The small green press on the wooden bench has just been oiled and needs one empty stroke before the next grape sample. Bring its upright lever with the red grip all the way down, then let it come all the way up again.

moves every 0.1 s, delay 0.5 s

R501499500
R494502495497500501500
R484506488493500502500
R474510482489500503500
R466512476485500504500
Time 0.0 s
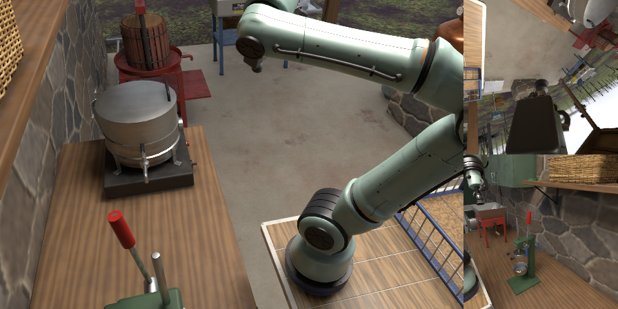C540 R513595430493587549421466551040e594575357

R462514473483501504500
R461514472483501504500
R461514471483500503500
R461515471483500503500e473491514
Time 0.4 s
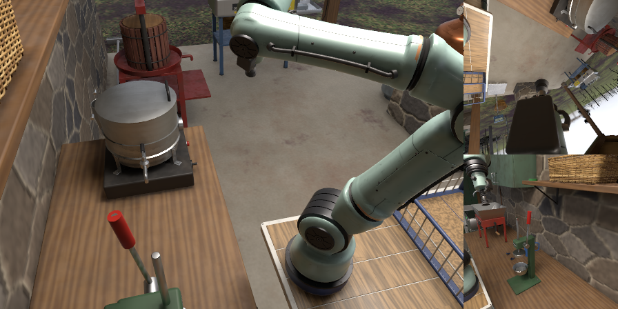C540 R508597427492590542422468553040e592574359

R462515471483500504500
R463515471483501504500
R463515470483501503500
R463516470483500502500
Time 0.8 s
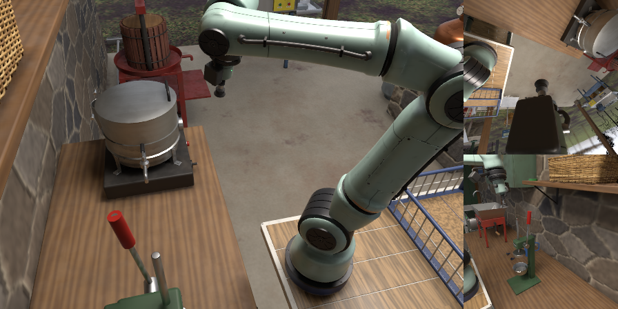C540 R491603415486597519424478561040e584569366

R464517469484500502500
R465517468484501503500
R468518467484501503500
R469519466485500502500
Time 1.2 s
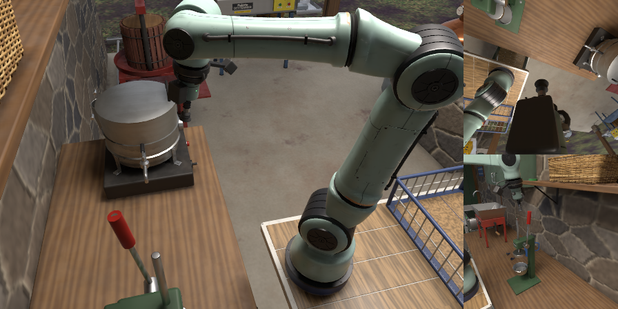C540 R473610402482598494425491566040e572566373

R471519465485500502500
R473521464485500502500
R477523463486500501500
R482524461486500501500
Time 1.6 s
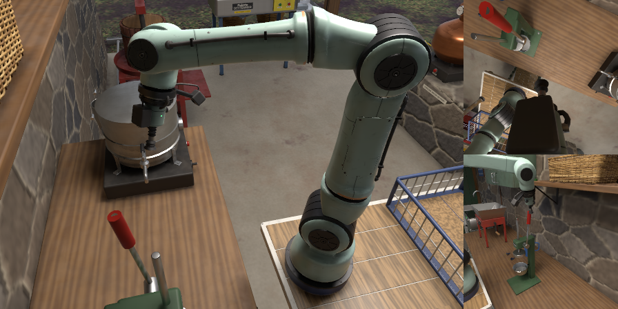C540 R457618387479593470426505567040e559564380

R489523463487500501500
R495521467490500501500
R499517474493500501500
R502512481495500501500
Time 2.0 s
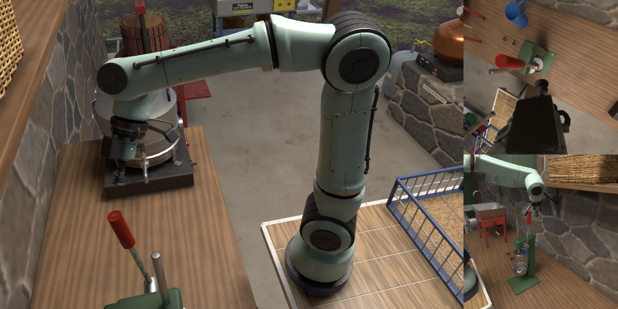C540 R443628372477583450426518564040e546564384

R503507489497500500500
R503502495
R502500498
hold
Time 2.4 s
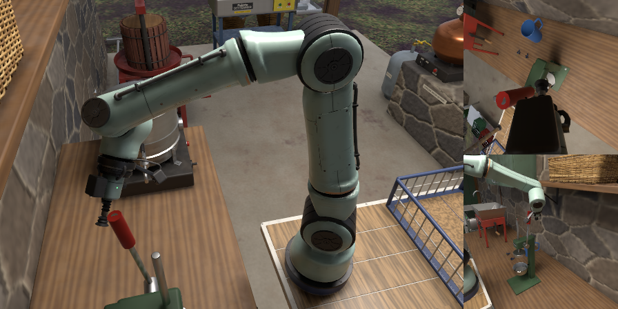C540 R438638356477573436425529560040e536566386

hold
hold
hold
hold
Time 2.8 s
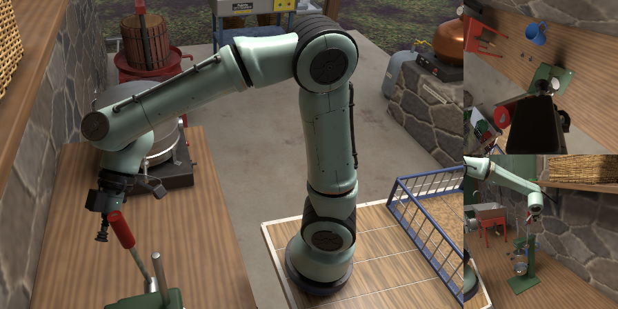C540 R439641351476571433425531559040e534566386

R502497500
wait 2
R503499500
R509497501
R515495502
R519495501500498500500
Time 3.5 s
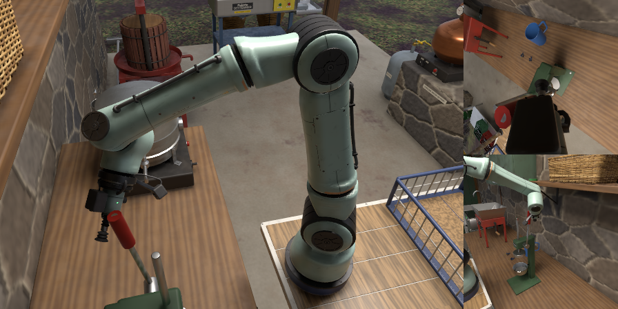C540 R439641351476571433425531559040e534566386

R523495500499495500500
R533496500499491500500
R543497501499488501500
R549501501498487501500
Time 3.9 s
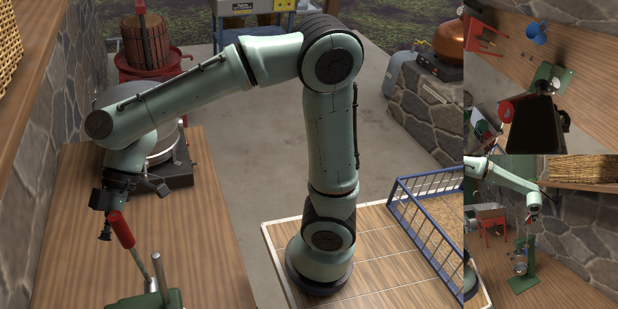C540 R440641352476571433425531559040e536566386

R552507501498486500500
R551513502499486500500
R549517503500487500500
R547523504499487499500
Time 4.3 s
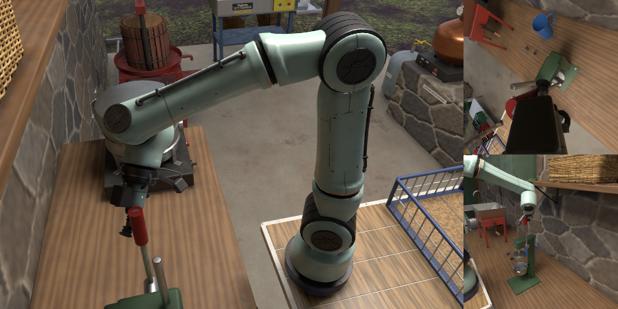C540 R453639352483570431420531551040e544565384

R544528505499487499500
R539532506499487500500
R536536506499486500500
R531540506499486499500
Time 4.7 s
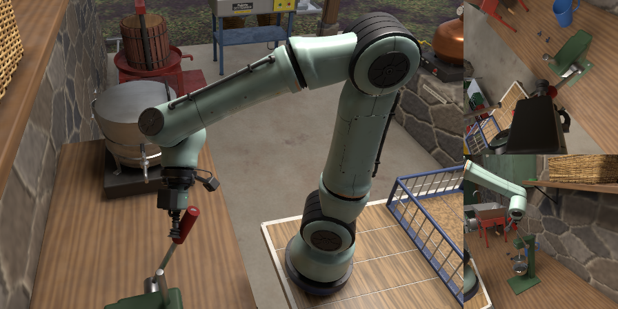C540 R475643353497568427411531532040e556564381

R527541505499487499500
R520537503499489500500
R514530502499491500500
R508521502499494500500
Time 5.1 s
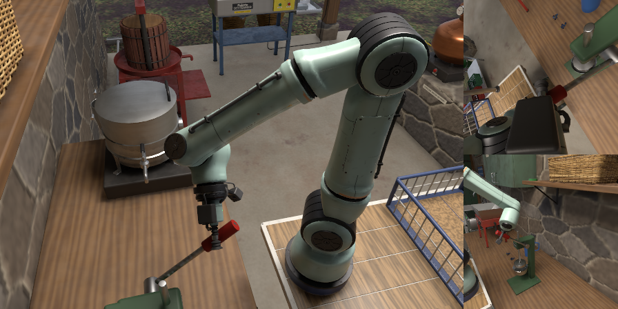C540 R493656356512566426406532513040e558564381

R505513501500496500500
R503508501
R502506500500498500500e491502506
hold
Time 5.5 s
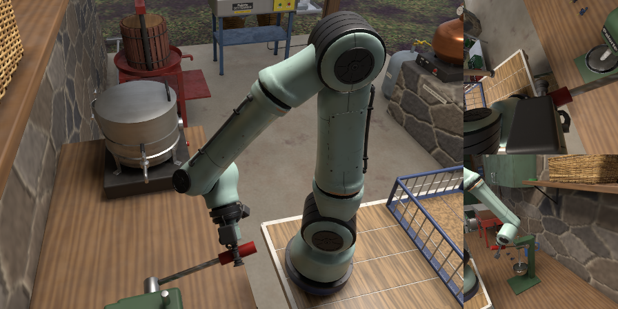C540 R504674357526565428406533495040e544565385

R501501500
hold
hold
R498488499500504500500
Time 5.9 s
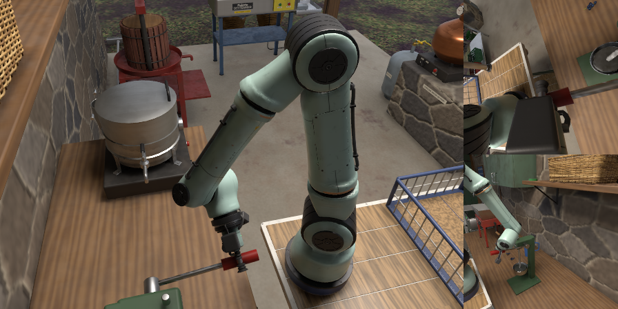C540 R505679358531564430406533490040e535566387

R493475498500508500500
R488464496500510500500
R482458495501512500500
R477457494501513501500
R472459494501513501500
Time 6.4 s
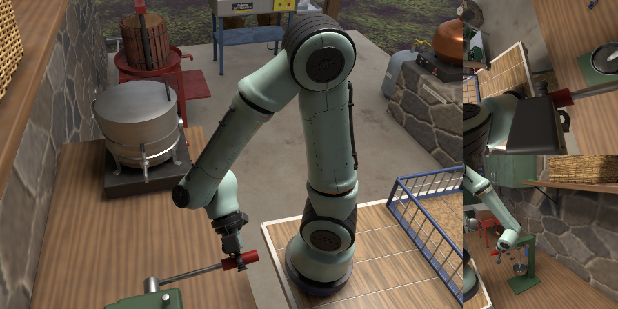C540 R505679358531565430406533489040e534566388

R468462495501513500500
R465465495501513500500
R461469495501513500500
R458473495501513500500
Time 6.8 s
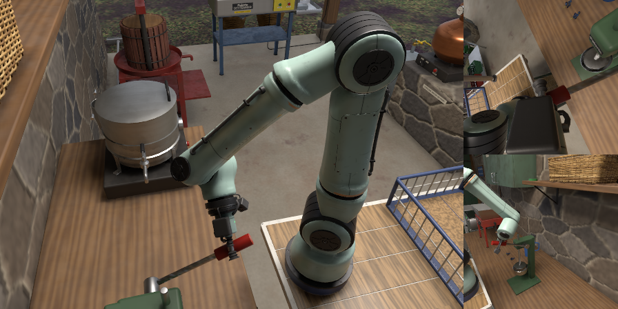C540 R499663357519566427406533505040e551564383

R456478495501513501500
R454483496501514501500
R453488497501514500500
R454492496501513500500
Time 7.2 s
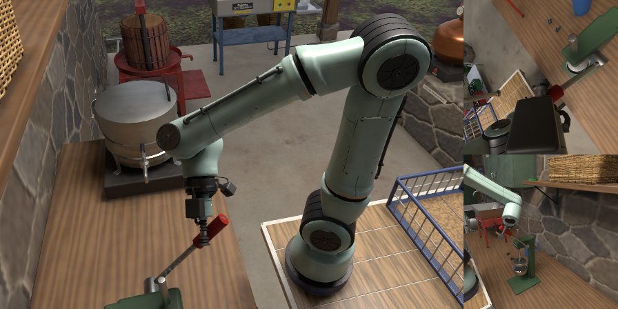C540 R484648354504568427408532524040e559564380

R458497496500512500500
R465500497500511501500
R475501497501508501500
R483501498501505500500
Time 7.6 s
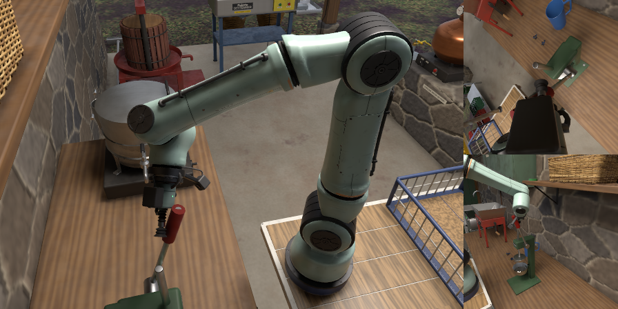C540 R463640353490570429415531542040e553564382

R487501497500503500500
R488501497
R493501499
hold
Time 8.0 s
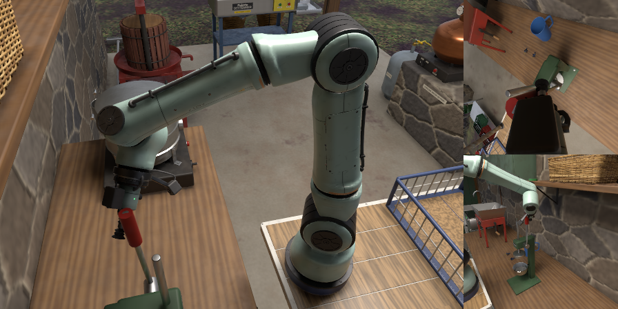C540 R446639351479570432423531556040e541565385

hold
R503488507
R504477515
R507470521
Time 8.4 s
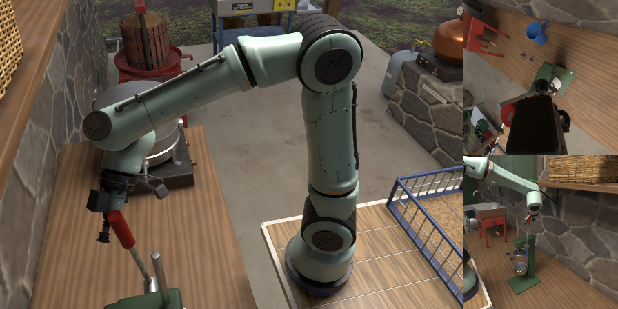C540 R440640350477571433425531559040e536566386

R510465525
R515464527
R518465527
R521467526
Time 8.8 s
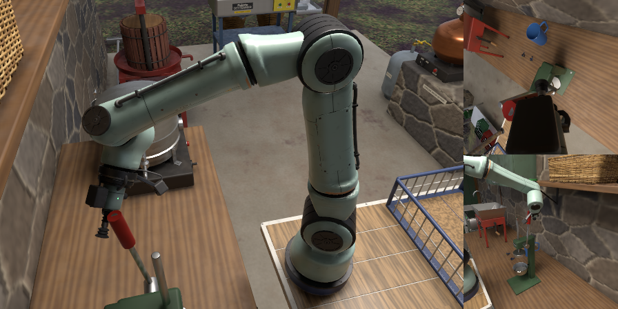C540 R440637353477571433425531559040e536566386

R523471524
R521478519
R516485513
R509492507
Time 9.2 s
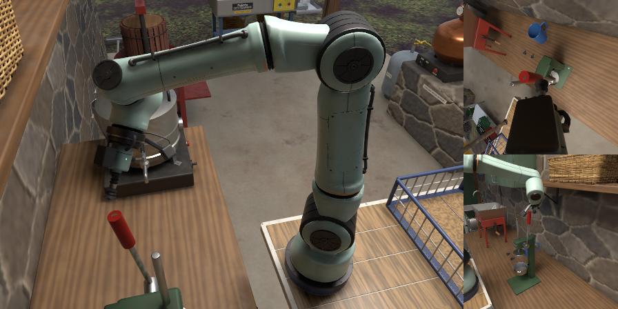C540 R445622364477571433425531559040e544565385

hold
hold
hold
hold
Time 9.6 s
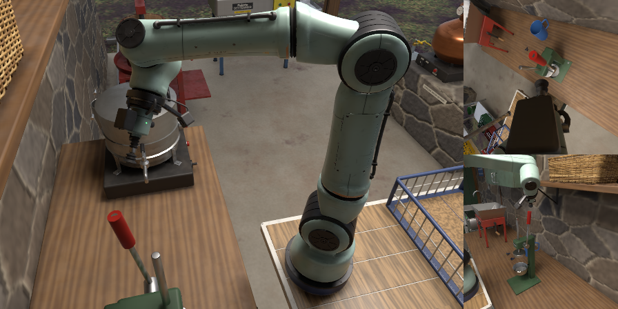C540 R453611374476571433425531559040e553564383

hold
hold
hold
hold
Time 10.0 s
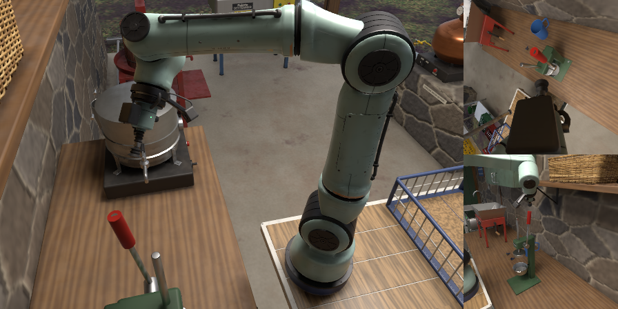C540 R455610375477571433425531559040e555564382

hold
hold
hold
hold
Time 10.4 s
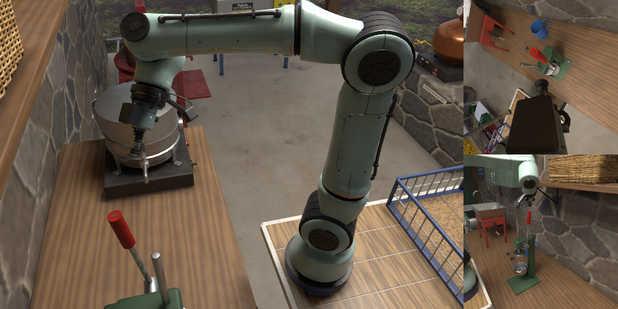C540 R455610375477571433425531559040e555564382

hold
hold
hold
hold
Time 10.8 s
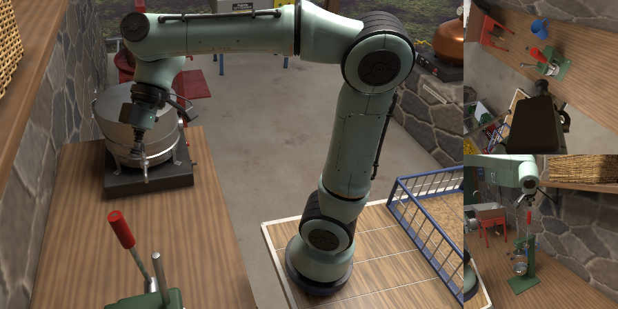C540 R455610375477571433425531559040e555564382

done
